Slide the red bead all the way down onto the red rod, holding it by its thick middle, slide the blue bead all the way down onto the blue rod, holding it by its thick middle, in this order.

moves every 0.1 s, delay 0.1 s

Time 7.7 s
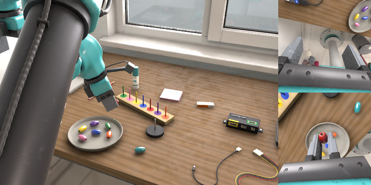C529 R479614440535593510528500404017 L408574451500600501592500461094

R525494523506491484500
R525495523506491484500
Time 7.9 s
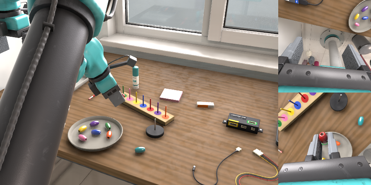C529 R484612445545588516534500406017 L408573451500600501592500461094

R524498522506491485500
R524499522507491486500
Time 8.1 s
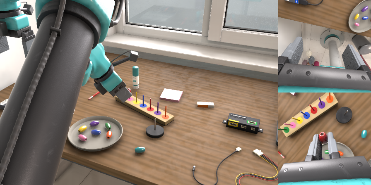C529 R490611450553581523540500409017 L408574451500600501592500461094

R524500521508491486500
R522502520508491486500
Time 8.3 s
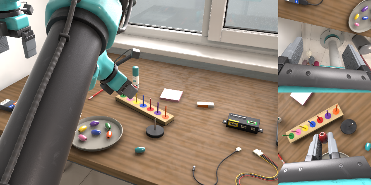C529 R495611455560574531546500411017 L408574451500600501592500461094

R521504519508491486500
R520506518509491486500
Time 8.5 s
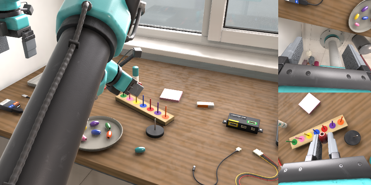C529 R499611460565565540552500415017 L408574451500600501592500461094

R518507516510491487500
R515508514510491487500
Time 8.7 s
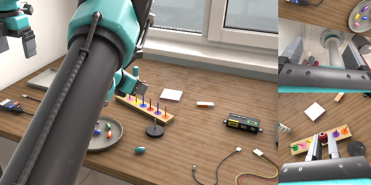C529 R504613465568553550559500419017 L408574451500600501592500461094

R513509511510491487500
R509512508510491488500
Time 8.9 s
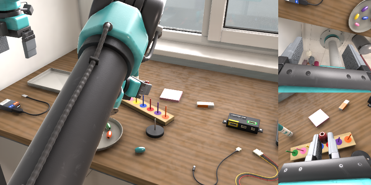C529 R507615467569542558564500424017 L408574451500600501592500461094

R507512506510492490500
R504510504507494493500
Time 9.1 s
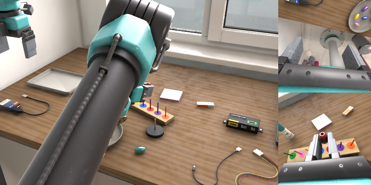C529 R508617468569534564568500427017 L408574451500600501592500461094

R502507501505496495500
R500503500503498497500
